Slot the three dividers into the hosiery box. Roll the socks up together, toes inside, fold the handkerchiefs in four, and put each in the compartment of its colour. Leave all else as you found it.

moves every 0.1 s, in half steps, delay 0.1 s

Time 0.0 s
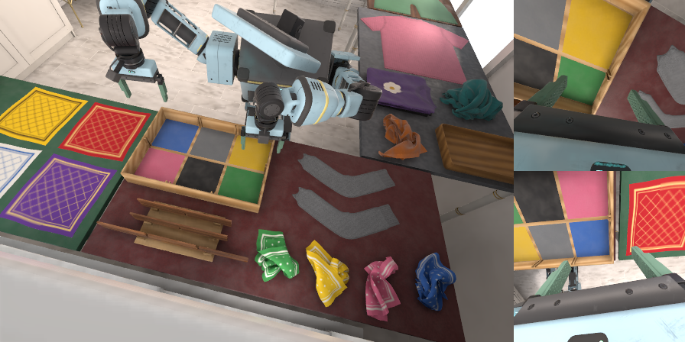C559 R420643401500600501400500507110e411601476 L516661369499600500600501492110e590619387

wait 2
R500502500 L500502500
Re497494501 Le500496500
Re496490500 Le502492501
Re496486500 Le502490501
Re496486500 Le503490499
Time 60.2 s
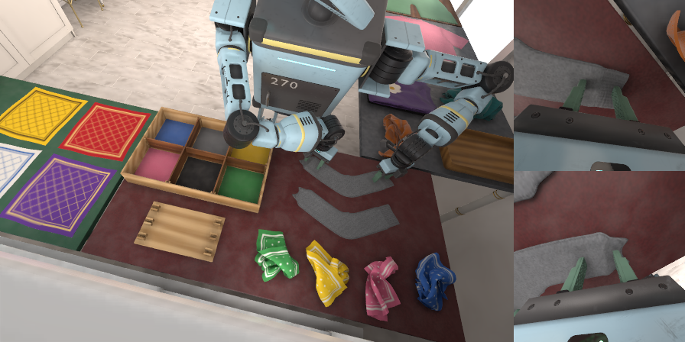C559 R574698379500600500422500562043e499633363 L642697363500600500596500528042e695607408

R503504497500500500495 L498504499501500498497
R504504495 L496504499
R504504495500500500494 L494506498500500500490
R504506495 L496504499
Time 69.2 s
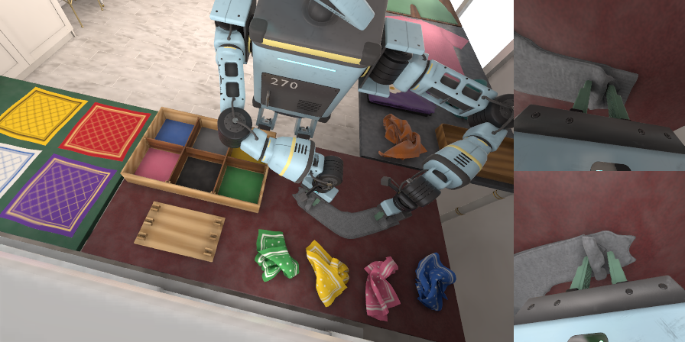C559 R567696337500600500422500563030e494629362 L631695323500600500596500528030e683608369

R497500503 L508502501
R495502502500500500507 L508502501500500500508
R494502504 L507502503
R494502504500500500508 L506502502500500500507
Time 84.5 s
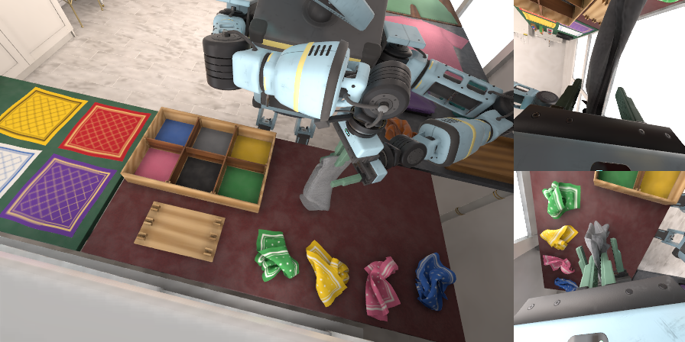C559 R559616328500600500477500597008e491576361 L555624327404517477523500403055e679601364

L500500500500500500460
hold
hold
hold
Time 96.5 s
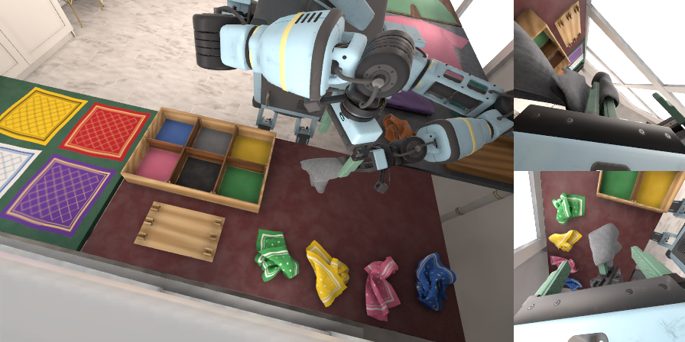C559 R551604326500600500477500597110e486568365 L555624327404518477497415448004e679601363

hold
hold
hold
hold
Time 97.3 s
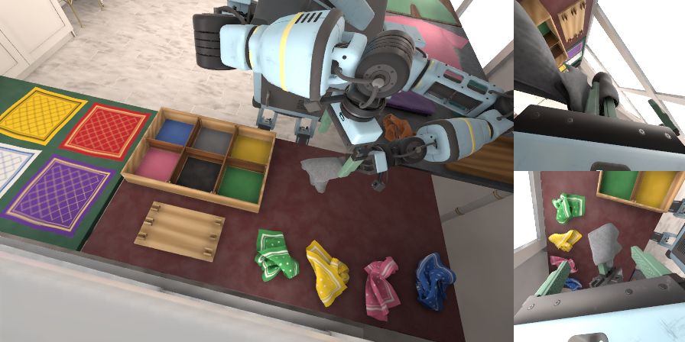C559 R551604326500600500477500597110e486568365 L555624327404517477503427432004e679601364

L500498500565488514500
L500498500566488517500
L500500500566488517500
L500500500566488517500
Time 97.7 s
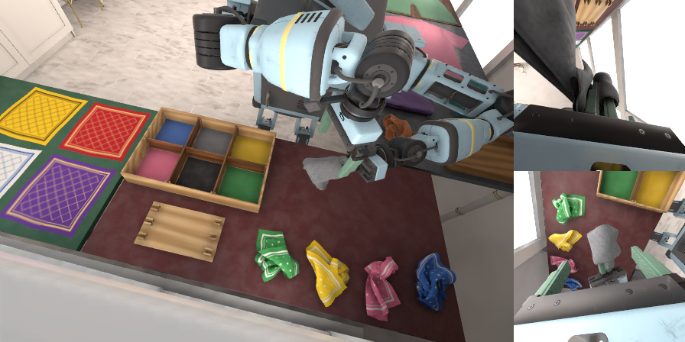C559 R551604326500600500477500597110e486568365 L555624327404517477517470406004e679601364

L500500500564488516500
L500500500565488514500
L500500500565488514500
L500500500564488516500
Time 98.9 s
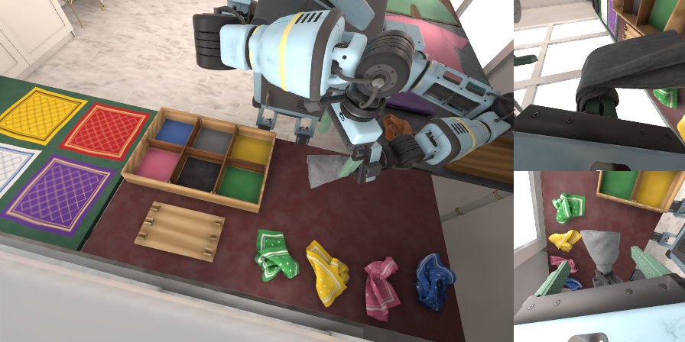C559 R551604326500600500477500597110e486568365 L555624327404517477523594475004e679603364

L500500500564488516500
L500500500561488515500e502510501
L500500500539492511500
hold
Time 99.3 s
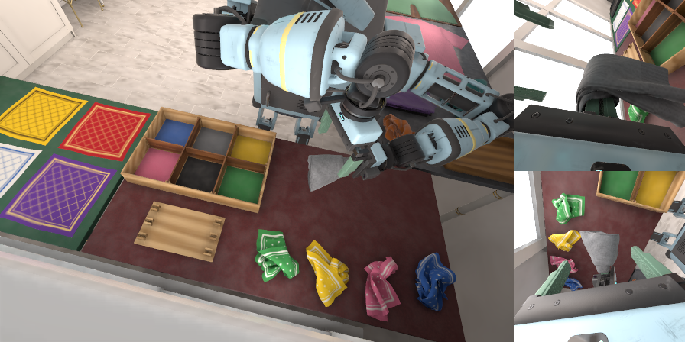C559 R551604326500600500477500597110e486568365 L555624327404518478512597523004e680605364

hold
hold
hold
hold
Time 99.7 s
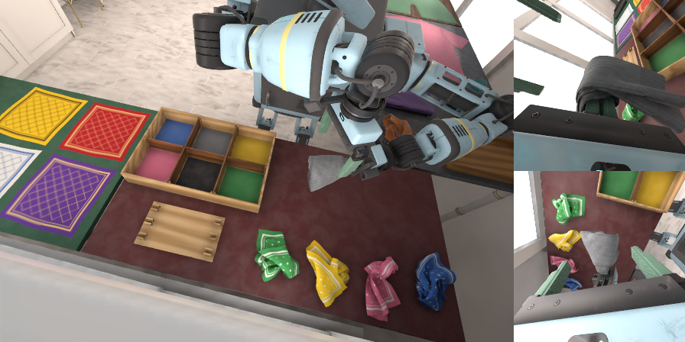C559 R551604326500600500477500597110e486568365 L555624327404517477510595529004e680605364

hold
hold
hold
hold
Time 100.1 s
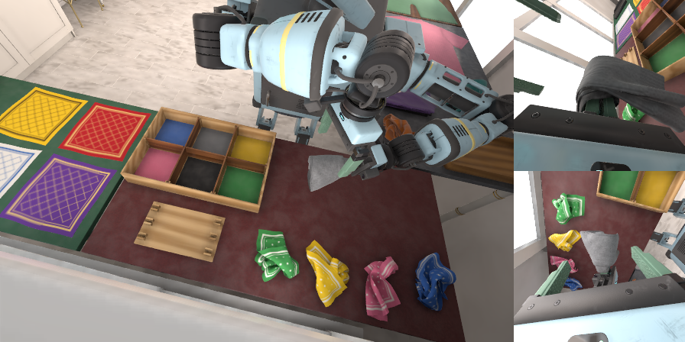C559 R551604326500600500477500597110e486568365 L555624327404517477510595529004e680605364

hold
hold
hold
hold
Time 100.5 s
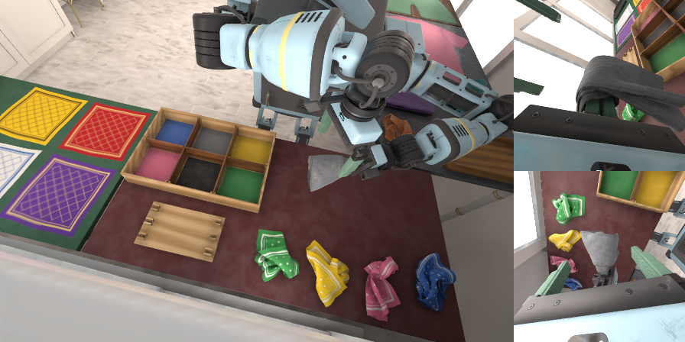C559 R551604326500600500477500597110e486568365 L555624327404517477510595528004e680605364

hold
hold
hold
hold
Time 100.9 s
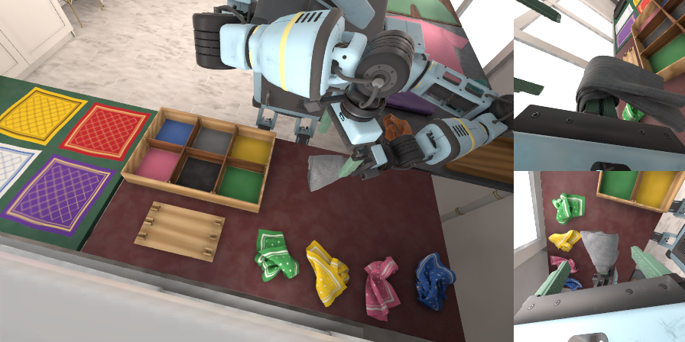C559 R551604326500600500477500597110e486568365 L555624327404517477510595528004e680605364

hold
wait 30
L500500500528496506500
L500500500555490513500
L500500500565488514500
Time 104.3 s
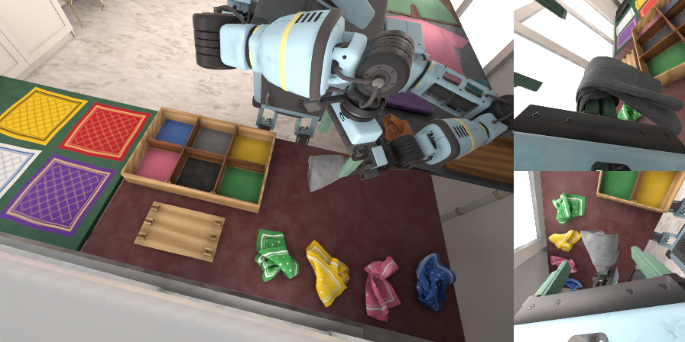C559 R551604326500600500477500597110e486568365 L555624327404517478507591542004e680605364

L500498500564488516500e500486496
L500500500564488516500e496472494
L500500500564488516500e495466496
L500498500564488516500
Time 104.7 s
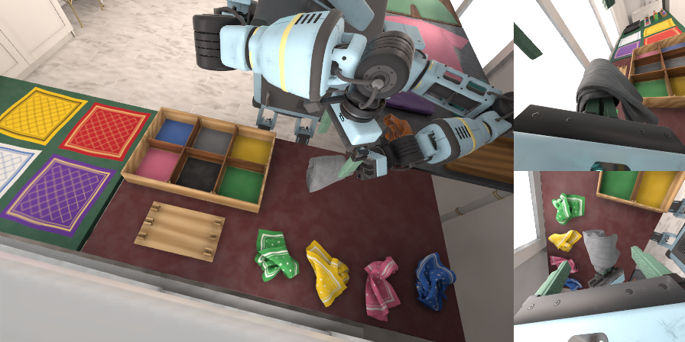C559 R551604326500600500477500597110e486568365 L555625327404517477492560580004e679602364

L500500500565488514500
L501504498565488514500
L501500498563488515500
L500500500563488515500
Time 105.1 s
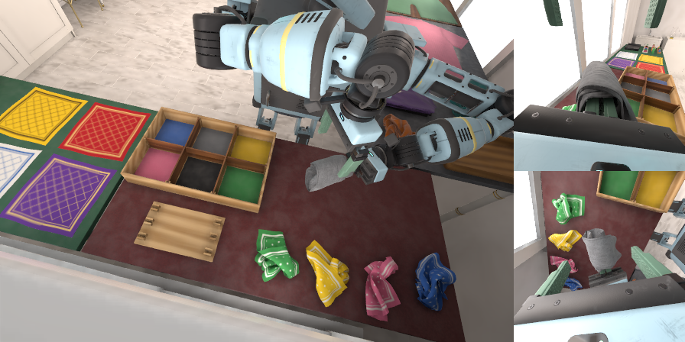C559 R551604326500600500477500597110e486568365 L555625327404518477480514597004e679600363

L500500500564488516500
L500500500564488516500
L501500498563488515500
L501500498563488515500
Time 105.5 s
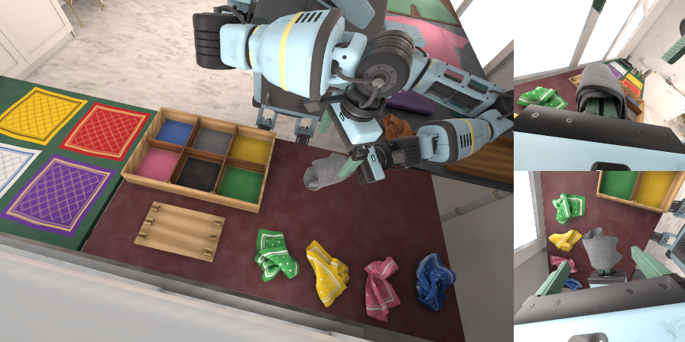C559 R551604326500600500477500597110e486568365 L555624327404517477472459587004e679600363

L500500500564488516500
L500502500564488516500
L500500500563488515500
L500500500563488515500
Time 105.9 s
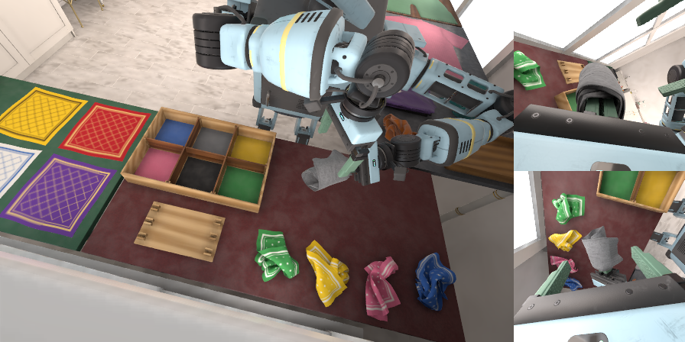C559 R551604326500600500477500597110e486568365 L555625327404517477472424559004e679601363

L500500500559490514500
L500500500538494508500
L500500500514498503500
L500500500
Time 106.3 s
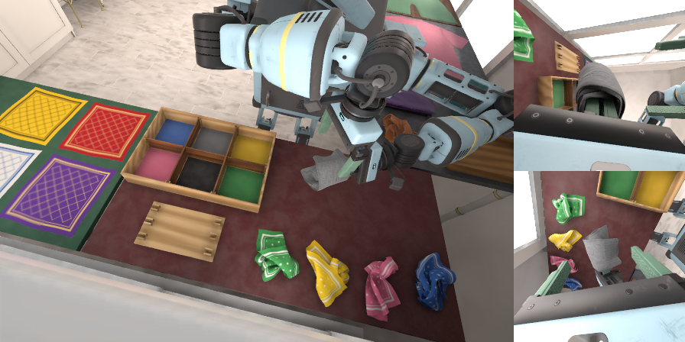C559 R551604326500600500477500597110e486568365 L555624327404518477476407528004e679600363

hold
hold
hold
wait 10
R500510500501500496500
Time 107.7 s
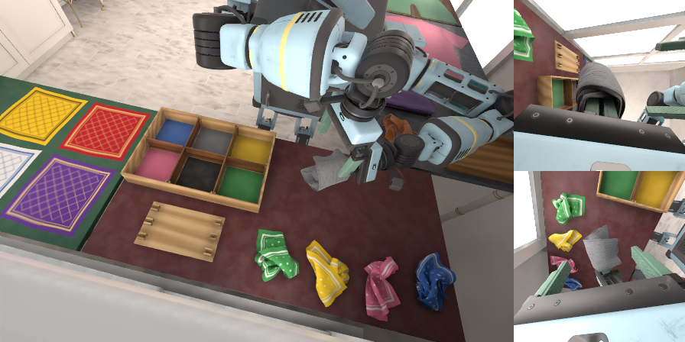C559 R551604326500600500477500597110e486568365 L555624327404518477476407528004e679601364

R498522499502500490500
R496536499505502482500
R496546499506502479500
R500550500505500482500
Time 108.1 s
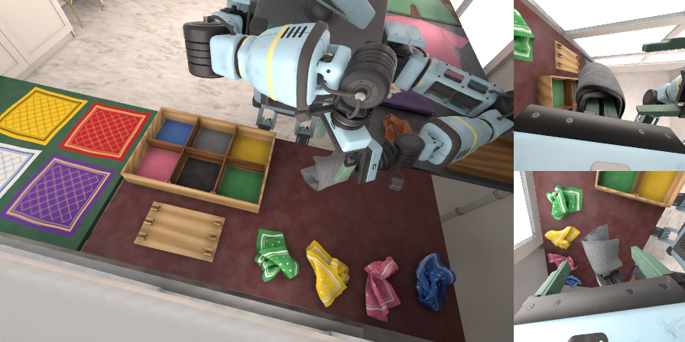C559 R550611326511599503477500597110e479574363 L555624327404518477476407528004e679601364

R503550499502500488500
R506550500
R508550501
R510550502
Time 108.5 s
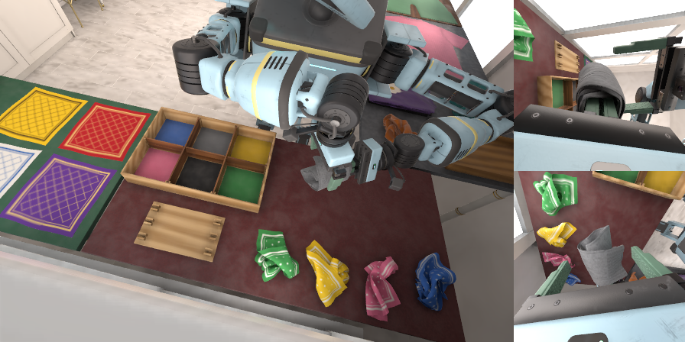C559 R551621326517598504477500597110e476580361 L555624327404518477476407528004e679601364

R507550503
R507540503
R504528501
R502514501
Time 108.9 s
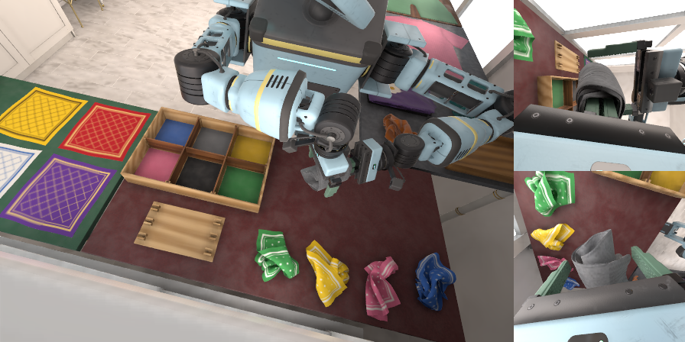C559 R553630326517599504477500597110e475586360 L555624327404518477476407528004e679601363

hold
R500500500
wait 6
R500500500500500500497
hold
R500500500500500500497
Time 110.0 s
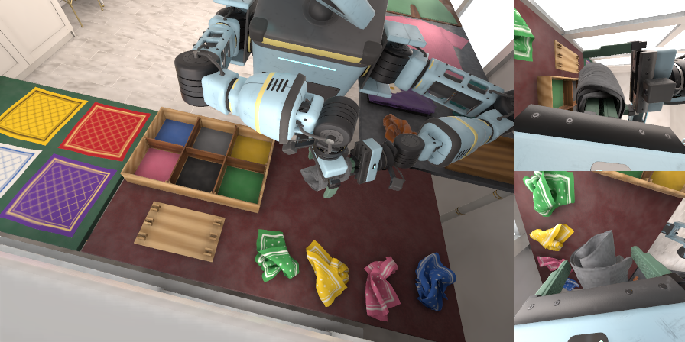C559 R553631327517599504477500597107e475587360 L555624327404518477476407528004e679601363

hold
R500500500500500500497
hold
R500500500500500500497
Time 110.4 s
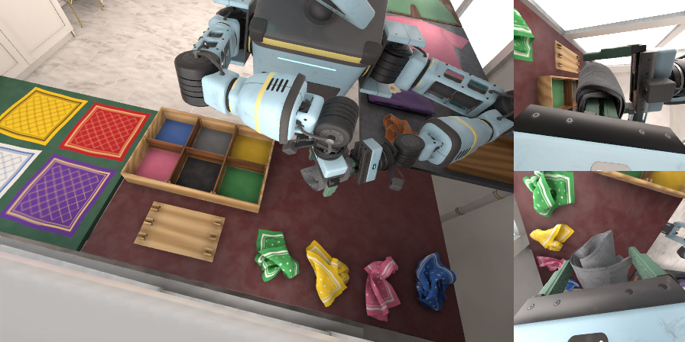C559 R553631327517599504477500597101e475587360 L555624327404518477476407528004e679601363

hold
R500500500500500500497
hold
R500500500500500500497
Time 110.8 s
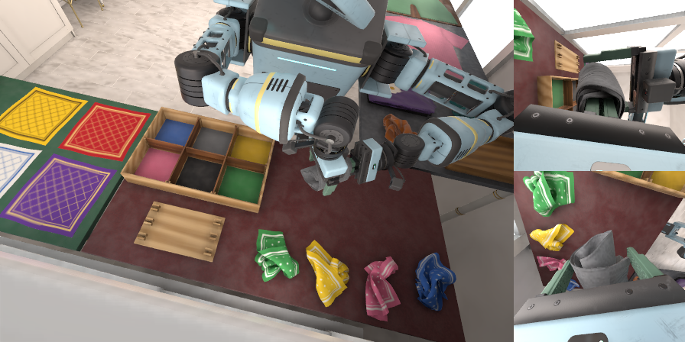C559 R553631327517599504477500597095e475587360 L555624327404518477476407528004e679601363

hold
R500500500500500500497
hold
R500500500500500500497
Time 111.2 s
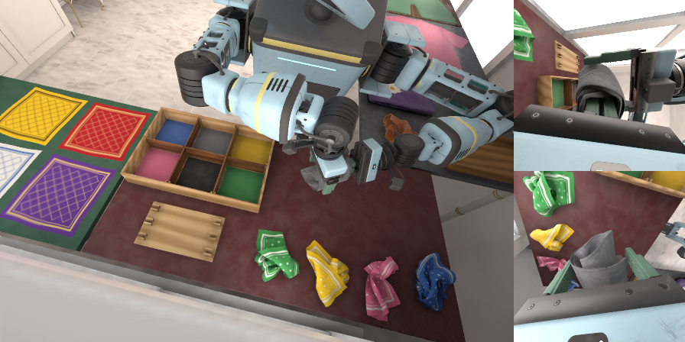C559 R553631327517599504477500597089e475587360 L555624327404518477476407528004e679601363

hold
R500500500500500500497
hold
R500500500500500500497
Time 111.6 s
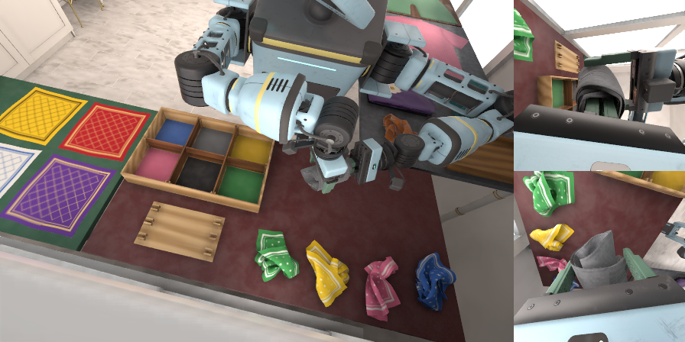C559 R553631327517599504477500597083e475587360 L555624327404518477476407528004e679601363

hold
R500500500500500500497
hold
R500500500500500500497
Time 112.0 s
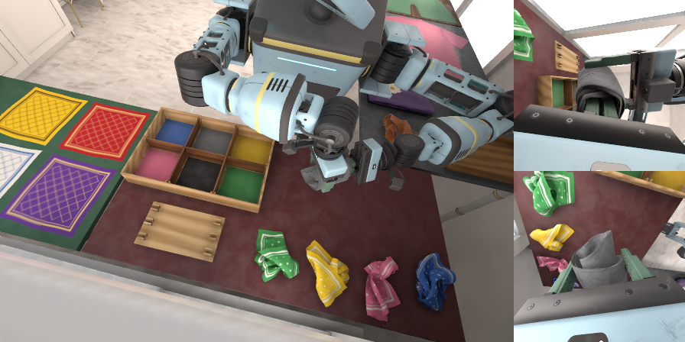C559 R553631327517599504477500597077e475587360 L555624327404518477476407528004e679601363

hold
R500500500500500500497
hold
R500500500500500500497
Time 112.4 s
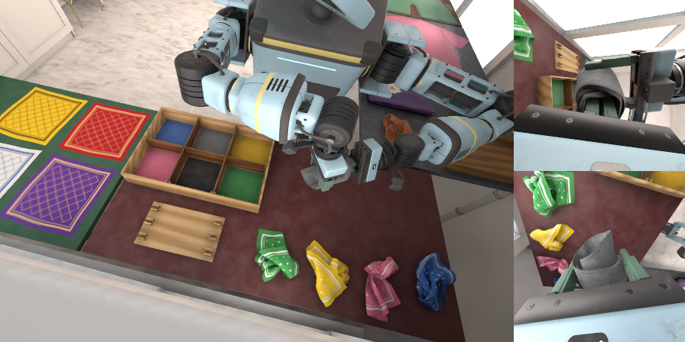C559 R553631327517599504477500597071e475587360 L555624327404518477476407528004e679601363

hold
R500500500500500500497
hold
R500500500500500500497
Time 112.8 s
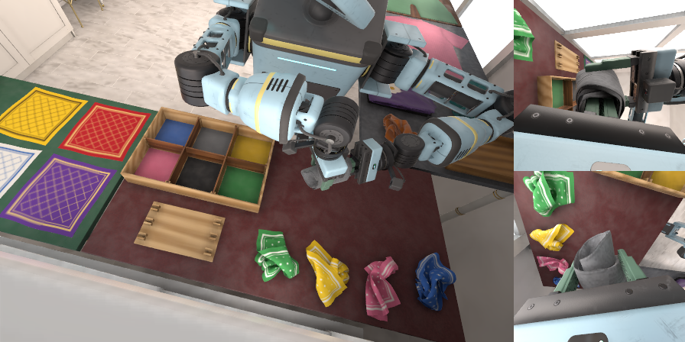C559 R553631327517599504477500597065e475587360 L555624327404518477476407528004e679601363

hold
R500500500500500500497
hold
R500500500500500500497
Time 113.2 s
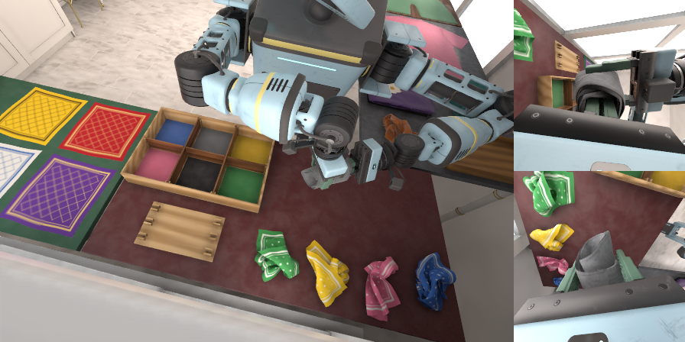C559 R553631327517599504477500597059e475587360 L555624327404518477476407528004e679601364

hold
R500500500500500500497
hold
R500500500500500500497
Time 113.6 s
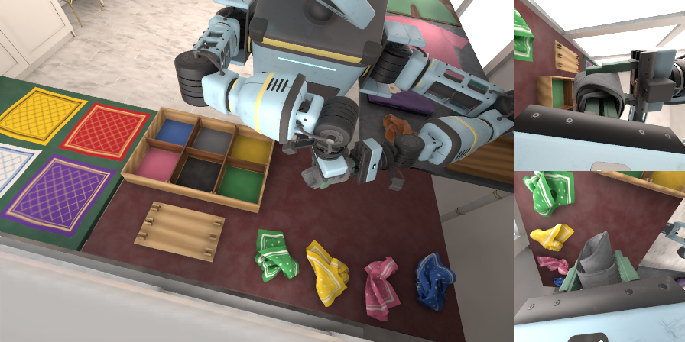C559 R553631327517599504477500597054e475587360 L555624327404518478476407528004e679601364

hold
R500500500500500500497
hold
R502500501500500500497
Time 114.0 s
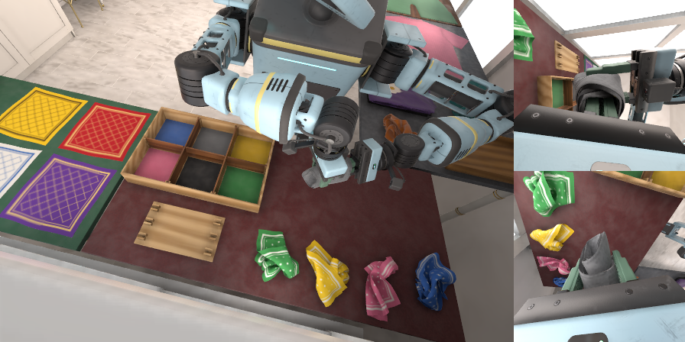C559 R553631326517599504477500597048e475587360 L555624327404518478476407528004e679601364

Re499492502
R500500500500500500497
hold
R500500500500500500497
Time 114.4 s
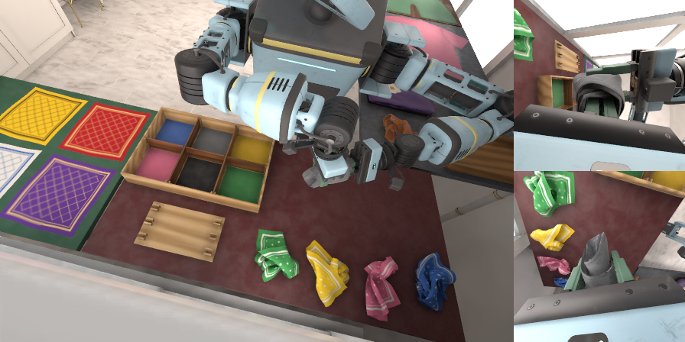C559 R553631326517599504477500597043e475586360 L555624327404518478476407528004e679601364

hold
R501500503500500500497
hold
hold
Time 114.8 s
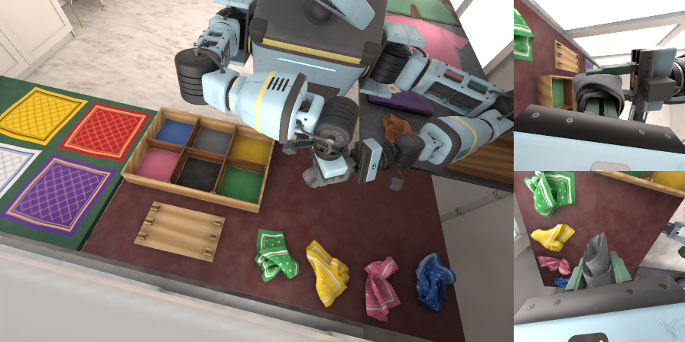C559 R553631326517599504478500597039e475586360 L555624327404518478477407528004e679601364

hold
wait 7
L501500498500498500510
L501500498500498500508
hold
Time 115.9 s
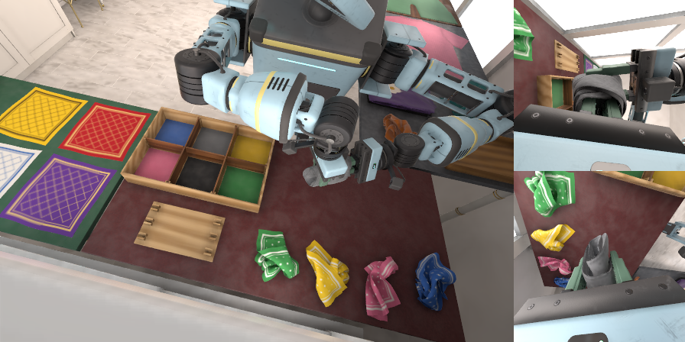C559 R553631326517599504478500598039e475586360 L555624327404518478476407528012e679601364

hold
hold
hold
hold
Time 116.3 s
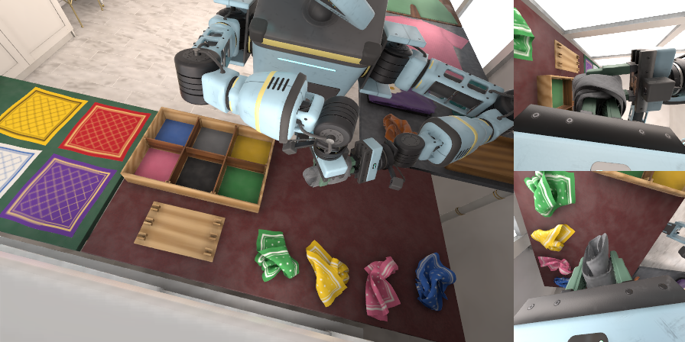C559 R553631326517599503478500598039e475586360 L555624327404518477476407528011e679600364

R499500502
R497500501
R494500500
R492502499
R493502497501498498497
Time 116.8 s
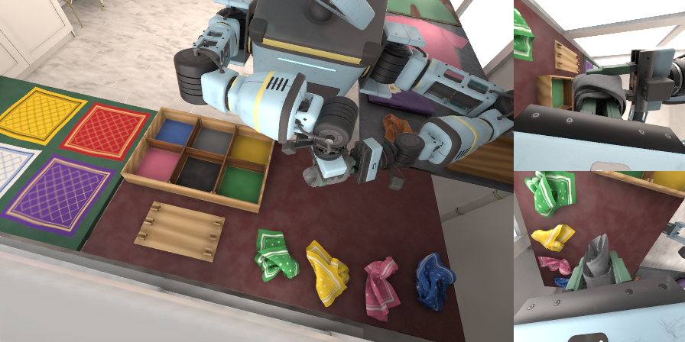C559 R552631326517599504478500597039e475586360 L555624327404518477476407528011e679600364

R493502497501500498496
R491502496500500500500
R490502498500500500497
R492502499
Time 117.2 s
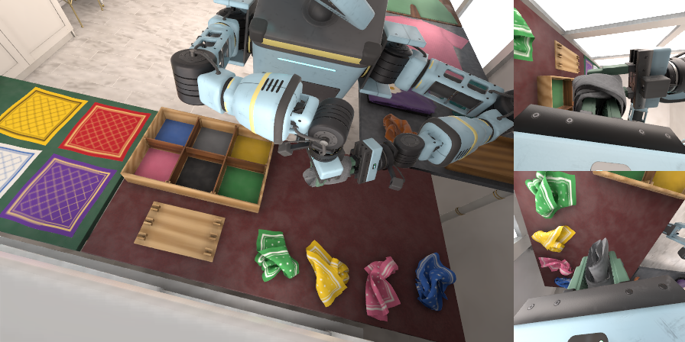C559 R551632325517598504477500597034e473586360 L555624327404518477476407528011e679600364

R493500497502500501497
R493500497 L500500500
R493502497500500500497
R494502498
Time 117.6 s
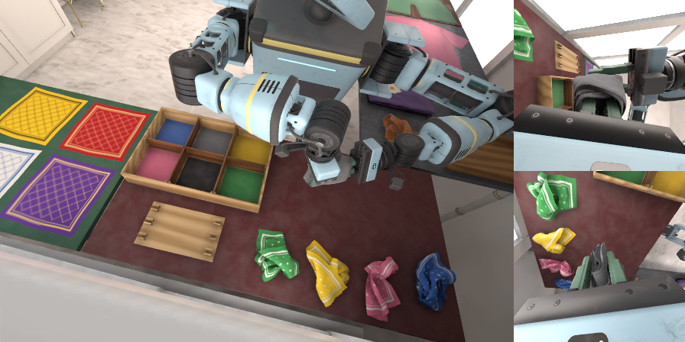C559 R549632325517598505477499597029e472587360 L555624327404518477476407528011e679600364

R496500499500500500497
R498500499
R498500499500500500497
hold
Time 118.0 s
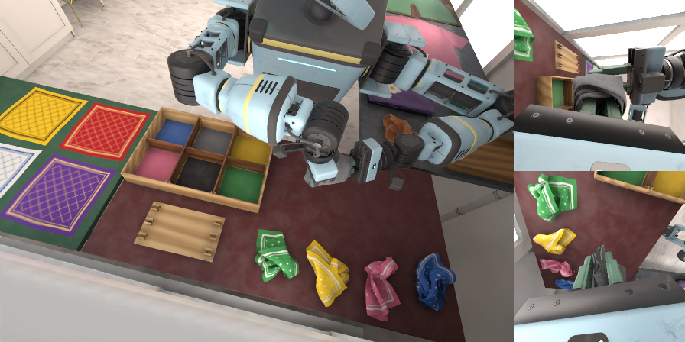C559 R548632325517598504477500597023e471587360 L555624327404518477476407528011e679600364

R500500500500500500497
hold
R500500500500500500497
hold
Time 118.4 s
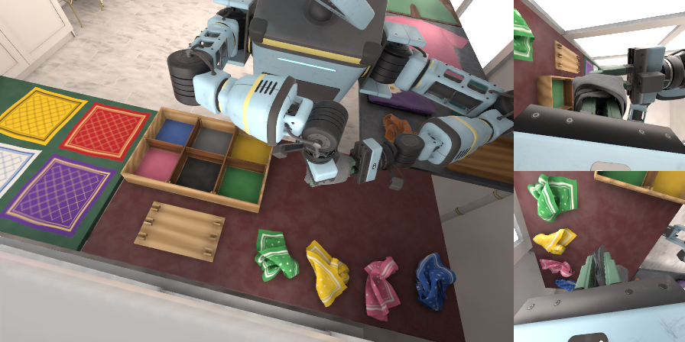C559 R548632325517598504477500597017e471587360 L555624327404518477476407528012e679600364

R500500500500500500497
hold
hold
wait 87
R500500500500500500496
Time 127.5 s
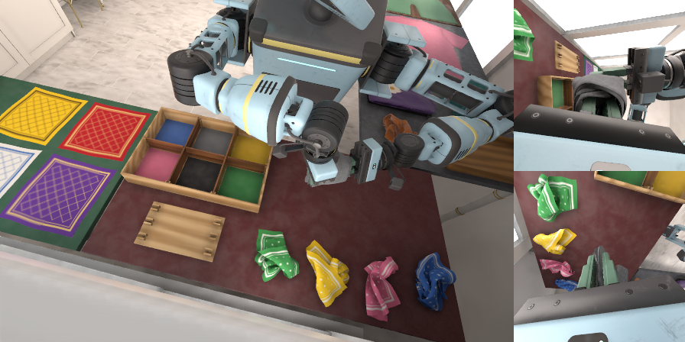C559 R548632325517598504477500597013e471587360 L555624327404518477476407528012e679600363

hold
hold
hold
R500500500500500500497
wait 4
R496500500
R494502500
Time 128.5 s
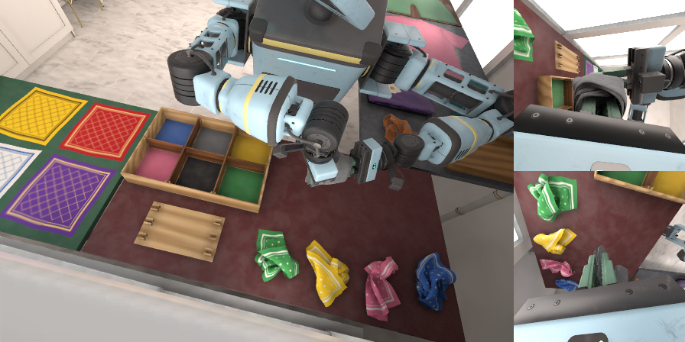C559 R548632325517598504477500597010e471587360 L555624327404518477476407528012e679600363

R490502498
R489502496
R489502496
R486502497499500502500
